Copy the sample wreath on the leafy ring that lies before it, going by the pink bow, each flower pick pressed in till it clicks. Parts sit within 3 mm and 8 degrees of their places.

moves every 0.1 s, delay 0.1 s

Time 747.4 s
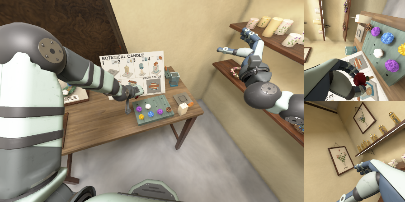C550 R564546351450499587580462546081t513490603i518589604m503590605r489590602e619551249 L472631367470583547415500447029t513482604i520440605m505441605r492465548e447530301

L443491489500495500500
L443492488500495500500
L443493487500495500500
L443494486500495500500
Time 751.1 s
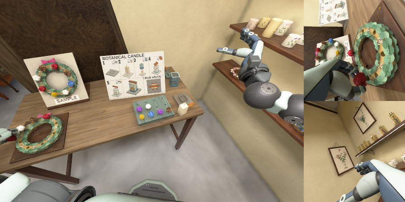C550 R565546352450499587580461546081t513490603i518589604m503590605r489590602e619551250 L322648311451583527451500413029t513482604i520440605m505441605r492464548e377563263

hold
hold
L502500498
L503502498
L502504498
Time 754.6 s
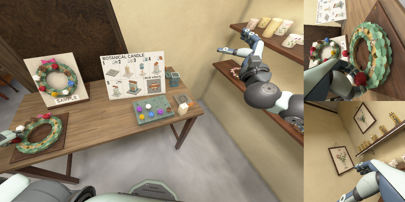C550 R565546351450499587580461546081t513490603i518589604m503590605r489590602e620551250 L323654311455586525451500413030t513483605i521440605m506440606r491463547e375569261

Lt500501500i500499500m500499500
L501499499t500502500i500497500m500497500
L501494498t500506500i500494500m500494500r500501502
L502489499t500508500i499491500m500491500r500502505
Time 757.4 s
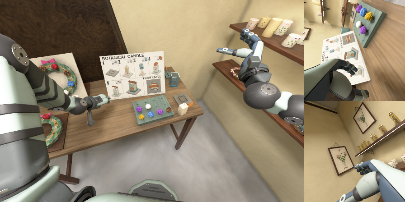C550 R564546351450499587580462546081t513490603i518589604m503590605r489590602e619551249 L431638356465585540425501434050t513492605i520429606m505430606r492466555e431531300

L556500508501505500500
L556500508501504500500
L556500507500504500500
L556500506500505500500
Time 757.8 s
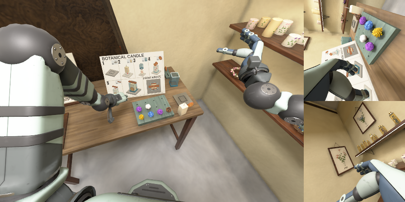C550 R564546351450499587580462546081t513490603i518589604m503590605r489590602e619551249 L455638360467584543421500439050t513492605i520429606m505430606r492466555e449531301

L556501504500505500500
L556502503501504500500e532508497
L556502502501504500500e521509500
L556502501501505500500e513511504
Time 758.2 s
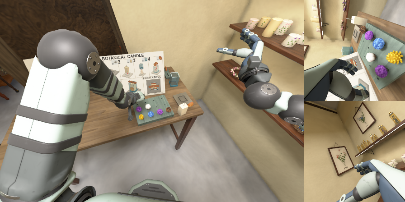C550 R564546351450499587580462546081t513490603i518589604m503590605r489590602e618551249 L479639363470584545417500444050t513492605i520429606m505430606r492466555e464533300

L555502500500505500500e511513506
L555505498500505500500e510517508
L555506496501505500500e509521510
L554507494501505500500e511524510
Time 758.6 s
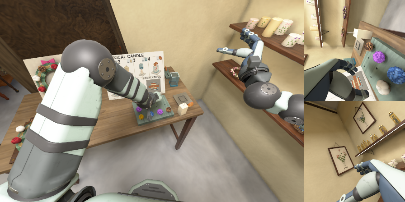C550 R564546351450499587580462546081t513490603i518589604m503590605r489590602e618551249 L503641363473584547413500450050t513492605i520429606m505430606r492466555e469538302

L545509494500504500500e509526511
L535511494500503500500e506526511
L521512495e503523509
L510511496e502517506
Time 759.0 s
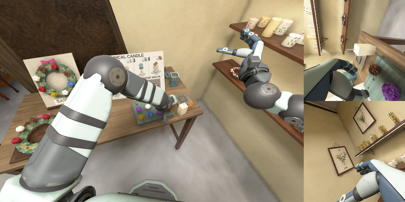C550 R564546351450499587580462546081t513490603i518589604m503590605r489590602e618551249 L523645361475584549410500455050t513492605i520429606m505430606r492466555e472548306

L503507498e501511504
hold
hold
hold
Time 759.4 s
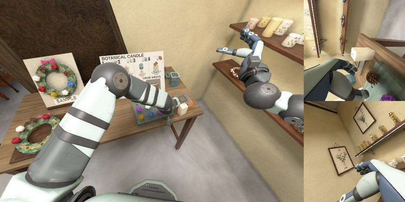C550 R564546351450499587580462546081t513490603i518589604m503590605r489590602e618551249 L526648361476583549410500456050t513492605i520429606m505430606r492466555e473553308

hold
hold
L497499499
hold
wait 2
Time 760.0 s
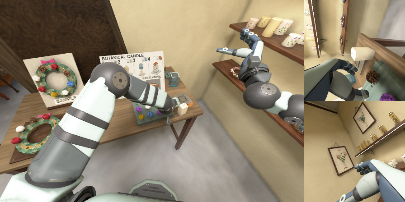C550 R564546351450499587580462546081t513490603i518589604m503590605r489590602e618551249 L526648361476583549410500456050t513492605i520429606m505430606r492466555e473552308

L499507500500501500500t500497500i500503500m500504500
L499514499t500495500i500505500m500505500
L498518499m500506500
L498517499t500496500i500505500m500506500e499518506
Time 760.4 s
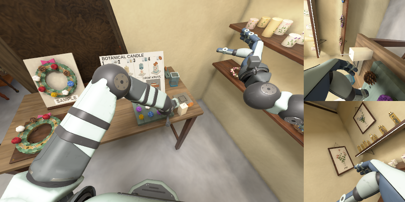C550 R564546351450499587580462546081t513490603i518589604m503590605r489590602e618551249 L526651361476584550410500457045t513490605i520432606m505433606r492466555e473554309

L499514499t500496500i500505500m500506500e496518507
L499509499t500496500i500505500m500506500e496513505
L499504499t500496500i500506500m500506500e498508503
L499501499t500496500i500506500m500506499
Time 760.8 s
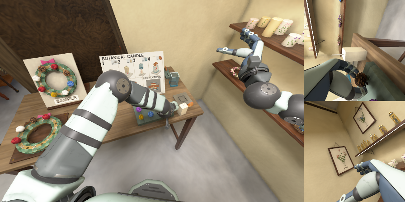C550 R564546351450499587580462546081t513490603i518589604m503590605r489590602e618551249 L525657361476583550410500457034t513485605i520438606m505440606r492466555e472560311

Lt500501500i500506500m500501499
Lt500495499i500502499m500503498
Lt501488498i500504499m500505498r500499498
Lt502480496i499506498m500508498r500500497
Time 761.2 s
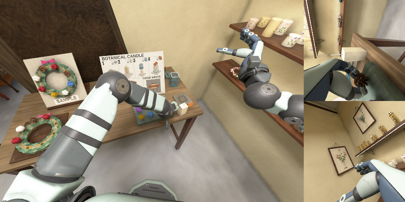C550 R564546351450499587580462546081t513490603i518589604m503590605r489590602e618551249 L526658361476583550410500457031t513486605i520442606m505442605r492466555e472561311

L499498499i499508498m500508498
L499492499t502481496i499509498m500510497r500500498
L499484499r500500498
L497473499r500500498
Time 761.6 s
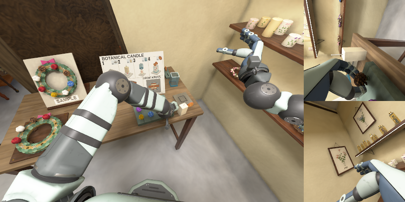C550 R564546351450499587580462546081t513490603i518589604m503590605r489590602e618551249 L525657361476583550410500457028t513483605i520442605m505443605r492466552e472560311

L491466500500499500500r500500498
L476465504501497500500
L460469506500496500500m499509497r500499498
L448476507500495500500
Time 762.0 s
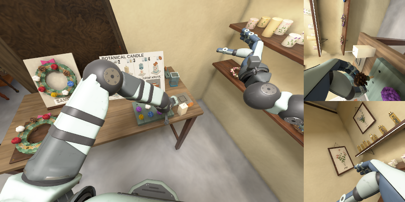C550 R564546351450499587580462546081t513490603i518589604m503590605r489590602e618551249 L521644362475583550411500455028t513483605i520442605m506443605r492466550e467550309

L444482506500494499500e459482498
L443487505500494500500r500499498e458487498
L443490503500494500500
L442492502500494500500
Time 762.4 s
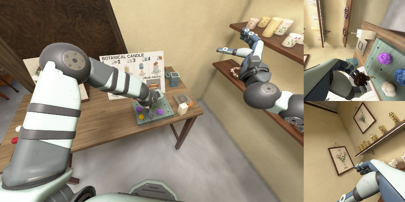C550 R564546351450499586580461546081t513490603i518589604m503590605r489590602e619551249 L499636364472583547414500448028t513483605i520442605m505443605r492465548e450540308

L442493500500494500500
L442494498500494500500
L442495497500494500500
L441496497500494500500e456499485
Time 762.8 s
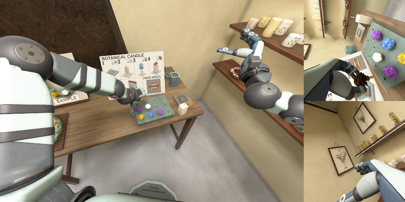C550 R564546351450499587580462546081t513490603i518589604m503590605r489590602e619551249 L478634365468583545419500442028t513483605i520442605m505443605r492464547e433536304

L441496496500494500500e455502483
L442497494500494500500
L442497494500495500500
L443498493500495500500
